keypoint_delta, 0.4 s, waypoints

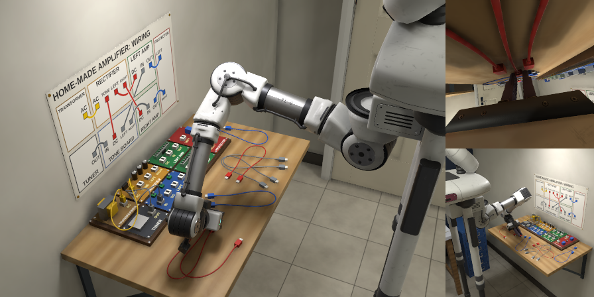R -56 940 969, 26 59 76, -94 -1 33, 13. Base. Camera 959, -2 59 81, 100 3 0

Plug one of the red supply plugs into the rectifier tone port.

R500500500511501495488500504 B500500500
